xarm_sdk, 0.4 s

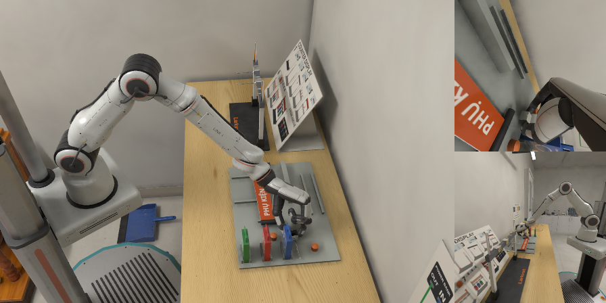R 520 -504 34, -31 -50 -81, 85 -53 0, 10, tips 22 44 176, 22 88 178, 9 62 105, -14 57 94, -31 56 85. Base. Camera -112 -1056 1168, 42 60 -68, 80 -60 -3
arm.set_servo_cartesian([519.8, -503.7, 33.6, 179.9, 36.3, 58.0])
arm.set_gripper_position(60)
arm.move_thumb(21.7, 43.8, 176.2)
arm.move_index(22.0, 87.7, 178.2)
arm.move_middle(9.3, 61.9, 105.2)
arm.move_ring(-14.5, 56.9, 94.0)
arm.move_little(-30.5, 55.5, 84.8)
base.move(0.0, 0.0, 0.0)

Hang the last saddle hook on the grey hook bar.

arm.set_servo_cartesian([519.9, -503.7, 33.5, 179.9, 36.3, 58.0])
arm.set_gripper_position(28)
arm.move_thumb(22.0, 47.8, 175.4)
arm.move_index(23.0, 81.6, 176.5)
arm.move_middle(9.3, 61.9, 104.2)
arm.move_ring(-14.5, 56.9, 93.0)
arm.move_little(-29.5, 55.6, 83.8)
base.move(-0.2, 0.2, 0.0)
